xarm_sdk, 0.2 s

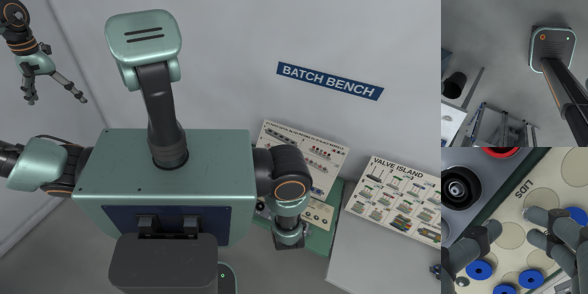R 376 -307 865, 0 1 -100, 96 30 0, 21, tips 0 -20 145, 12 19 147, -12 19 147. L 339 392 1446, 0 0 -100, 0 -100 0, 126, tips 0 75 145, 12 -74 147, -12 -74 147. Base. Camera -235 -92 1882, 66 0 -75, 0 -100 1
right.set_servo_cartesian([375.6, -306.5, 865.5, 179.8, -0.3, 107.2])
right.set_gripper_position(144)
right.move_thumb(0.0, -19.8, 145.3)
right.move_index(11.5, 18.8, 147.1)
right.move_middle(-11.5, 18.6, 146.8)
left.set_servo_cartesian([339.2, 392.3, 1445.8, 179.9, 0.1, 0.0])
left.set_gripper_position(850)
left.move_thumb(0.0, 75.2, 145.4)
left.move_index(11.5, -74.1, 146.5)
left.move_middle(-11.5, -74.1, 146.5)
base.move(0.0, 0.0, 0.0)

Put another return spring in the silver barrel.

right.set_servo_cartesian([388.6, -309.2, 858.8, 179.9, -0.1, 107.2])
right.set_gripper_position(147)
right.move_thumb(0.0, -20.0, 145.4)
right.move_index(11.5, 18.7, 147.1)
right.move_middle(-11.5, 19.0, 146.7)
left.set_servo_cartesian([339.5, 392.2, 1445.7, 179.9, 0.1, 0.0])
base.move(0.1, 0.1, 0.0)
